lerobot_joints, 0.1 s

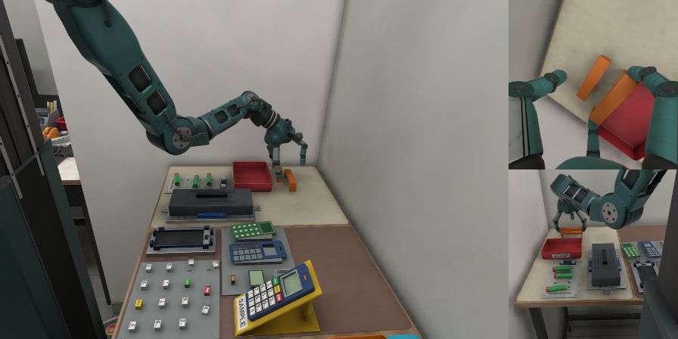R joints -39 22 81 -42 -60 -130, 548 258 66, 32 -2 -95, -95 5 -32, 101, tips 0 -52 153, 54 31 152, -54 31 152. Torso joints 743. Base. Camera 280 -575 496, 17 87 -46, 99 -16 5
{"j1.pos": -39.2, "j2.pos": 21.6, "j3.pos": 80.7, "j4.pos": -42.0, "j5.pos": -59.7, "j6.pos": -130.3, "grip.pos": 68, "thumb_x.pos": 0.0, "thumb_y.pos": -51.6, "thumb_z.pos": 152.6, "index_x.pos": 54.0, "index_y.pos": 31.2, "index_z.pos": 152.0, "middle_x.pos": -53.9, "middle_y.pos": 31.1, "middle_z.pos": 151.9, "t1.pos": 742.5, "forward.pos": 0.0, "left.pos": 0.0, "turn_left.pos": 0.0}

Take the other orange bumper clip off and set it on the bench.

{"j1.pos": -39.1, "j2.pos": 22.7, "j3.pos": 72.9, "j4.pos": -44.9, "j5.pos": -54.4, "j6.pos": -124.8, "grip.pos": 58, "thumb_x.pos": 0.0, "thumb_y.pos": -51.6, "thumb_z.pos": 152.8, "index_x.pos": 10.1, "index_y.pos": 5.3, "index_z.pos": 141.9, "middle_x.pos": -10.0, "middle_y.pos": 6.2, "middle_z.pos": 141.9, "t1.pos": 742.5, "forward.pos": 0.0, "left.pos": 0.0, "turn_left.pos": 0.0}
